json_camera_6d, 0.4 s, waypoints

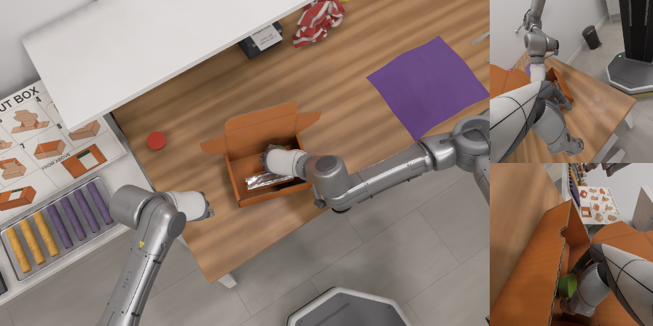R 88 -17 1168, 1 -25 97, -100 -9 -1, 30, tips 13 17 134, 16 78 135, 7 48 70, -11 46 62. L -132 134 1017, -15 28 95, -95 22 -22, 41, tips 12 -12 134, 16 -90 135, 7 -47 80, -11 -43 71. Base. Camera 1136, -3 -32 -95
{"right": {"position": [0.088, -0.017, 1.168], "rotation": [-0.085, 0.965, 0.249, -0.996, -0.085, -0.010], "gripper": 0.030, "thumb": [0.013, 0.017, 0.134], "index": [0.016, 0.078, 0.135], "middle": [0.007, 0.048, 0.070], "ring": [-0.011, 0.046, 0.062]}, "left": {"position": [-0.132, 0.134, 1.017], "rotation": [0.270, 0.933, -0.237, -0.950, 0.220, -0.220], "gripper": 0.041, "thumb": [0.012, -0.012, 0.134], "index": [0.016, -0.090, 0.135], "middle": [0.007, -0.047, 0.080], "ring": [-0.011, -0.043, 0.071]}, "base": [0.000, 0.000, 0.000]}

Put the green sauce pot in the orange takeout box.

{"right": {"position": [0.088, -0.013, 1.178], "rotation": [-0.085, 0.965, 0.250, -0.996, -0.085, -0.012], "gripper": 0.015, "thumb": [0.013, 0.023, 0.133], "index": [0.017, 0.072, 0.134], "middle": [0.007, 0.048, 0.070], "ring": [-0.011, 0.046, 0.062]}, "left": {"position": [-0.132, 0.134, 1.017], "rotation": [0.270, 0.933, -0.237, -0.950, 0.219, -0.221], "gripper": 0.041, "thumb": [0.012, -0.012, 0.133], "index": [0.016, -0.089, 0.136], "middle": [0.007, -0.047, 0.080], "ring": [-0.011, -0.044, 0.071]}, "base": [0.000, 0.000, 0.000]}
